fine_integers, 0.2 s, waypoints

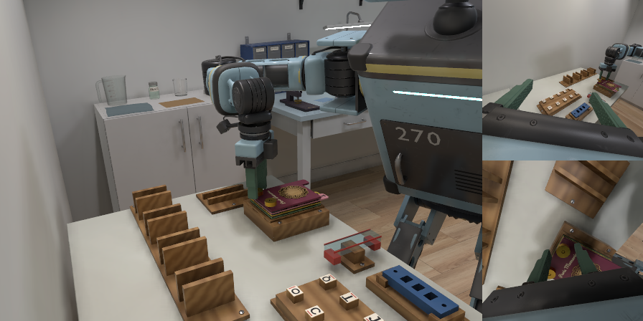R 356 -300 80, 0 0 -100, -94 -34 0, 45. L 433 292 285, 47 -87 -13, -88 -45 -17, 110. Base. Camera 964 249 451, -67 -66 -35, -68 73 -6
35596,-30011,8015,25680,-18058,-64,4532,43285,29208,28539,16349,-11726,15820,11000,0,0,0

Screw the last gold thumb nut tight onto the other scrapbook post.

35552,-30539,10920,25682,-18064,-73,8112,43269,29218,28542,16348,-11725,15821,11000,-15,18,-3
